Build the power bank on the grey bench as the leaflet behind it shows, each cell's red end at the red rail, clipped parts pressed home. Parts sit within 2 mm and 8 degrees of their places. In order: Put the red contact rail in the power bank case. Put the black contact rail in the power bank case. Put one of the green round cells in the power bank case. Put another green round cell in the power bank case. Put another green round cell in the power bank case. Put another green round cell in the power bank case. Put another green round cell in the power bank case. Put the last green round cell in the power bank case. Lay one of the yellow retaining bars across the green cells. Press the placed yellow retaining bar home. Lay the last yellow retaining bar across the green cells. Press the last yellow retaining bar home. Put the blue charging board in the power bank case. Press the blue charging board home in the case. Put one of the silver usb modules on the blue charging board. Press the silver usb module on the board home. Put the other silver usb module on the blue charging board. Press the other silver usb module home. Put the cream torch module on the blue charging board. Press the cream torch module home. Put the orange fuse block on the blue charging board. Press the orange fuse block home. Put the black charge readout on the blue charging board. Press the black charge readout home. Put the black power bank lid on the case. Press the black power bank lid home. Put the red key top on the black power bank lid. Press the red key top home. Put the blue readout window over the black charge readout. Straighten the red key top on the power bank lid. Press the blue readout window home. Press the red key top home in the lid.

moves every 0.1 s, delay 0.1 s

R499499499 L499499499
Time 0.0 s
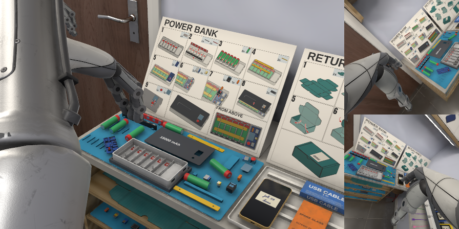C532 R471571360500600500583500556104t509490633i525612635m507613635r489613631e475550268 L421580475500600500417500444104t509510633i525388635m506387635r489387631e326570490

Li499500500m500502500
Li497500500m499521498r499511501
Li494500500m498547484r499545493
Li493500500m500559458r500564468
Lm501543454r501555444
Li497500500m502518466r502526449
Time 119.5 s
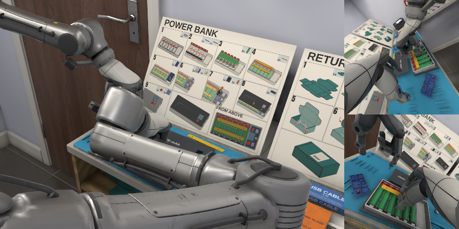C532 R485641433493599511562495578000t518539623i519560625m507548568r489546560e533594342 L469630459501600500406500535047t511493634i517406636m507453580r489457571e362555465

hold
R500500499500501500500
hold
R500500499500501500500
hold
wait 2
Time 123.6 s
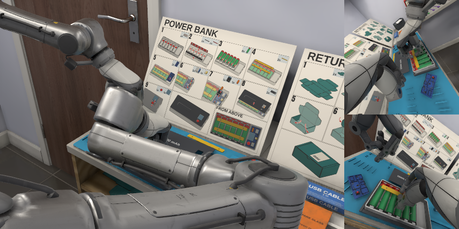C532 R485641433494599511565495576000t518539623i519561625m507548568r489546560e533594342 L469630459501600500406500535000t522452587i519448634m506453580r489457572e362555465

Rt500498500i500502500 Li500501500
Rt500498500 Li500499500
Ri500503500 Li500499500
Ri499503500
R500498499m500500501r500499501
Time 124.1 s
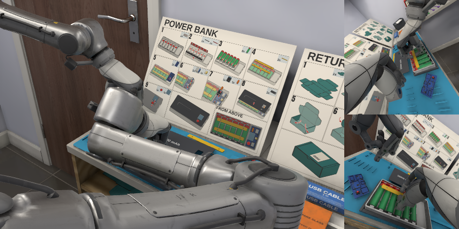C532 R485642433494599511565496576002t517537623i519563625m507548568r489546560e533594342 L469630459500600500406500535000t522453587i519450634m506453580r489457572e362555465

R500497499t500501500i500501500m500499506r500498505 Li500498501
R500495499i500499499m500498508r500499506 L502499495499500498500
R500493499m500499508r500499506 L505501489498500495500
R500488499m500500503r500499506e502491502 L508503482497500491500
R501481499500498500500m500500502r500499505e504487501 L511505476495500486500i499499500
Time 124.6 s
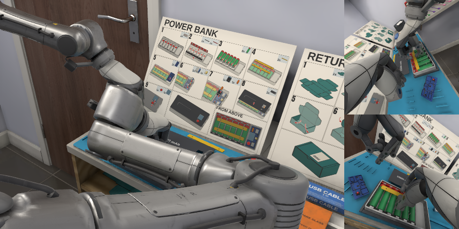C532 R485640433494599511565496576001t517538623i518564624m507546575r489545566e533594342 L470630457504600499406504535000t522453587i519449634m506453580r489457572e361556465

R508476497499493499500t500500499m500500502r500499504e511480493 L514506470493500483500
R519476495498484498500e519473481 L517508466492500480500
R529481494497476498500m500500502e523471470 L517507467493500481500
R536488492497470498500m499501502e523471463 L514507470494500483500i500498501
R538494492497468498500e520472463 L511505475495500486500
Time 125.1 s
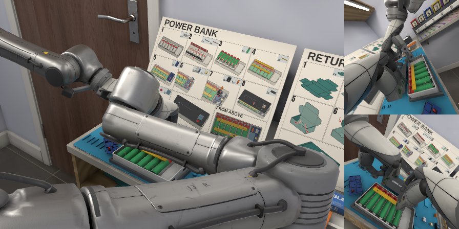C532 R492630432494600507547496588001t518538622i519564624m507546578r489543571e540582336 L479633442533594488412535533000t522453587i519451634m506453580r489457572e358569464

R536498492498469497500e515474469 L507504482496500490500
R532500493499473497500 L504502490497499494500
R526501494499478498500i500499500m500500501
R520501495499483498500 L500500498500500499500
R514501496500488499500
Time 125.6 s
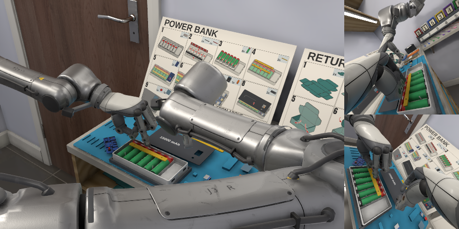C532 R510629428498600500496500600002t518538622i519564624m506547580r489543571e547569321 L484635435546587483418550530000t522453587i519449634m506453580r489457572e355585462

R508501497500493499500
R503500498
hold
hold
hold
hold
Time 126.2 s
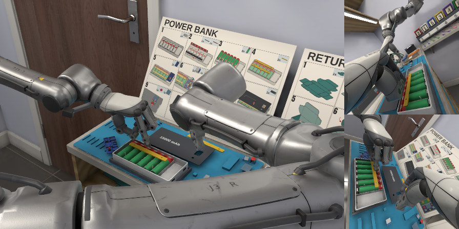C532 R514630427500600500484500599001t518538622i519564624m507546580r489543571e548566319 L484635435547587483419550530000t522453587i519449634m506453580r489457572e355585462

hold
R498500500
hold
R499499499
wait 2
L499503498
L499506498
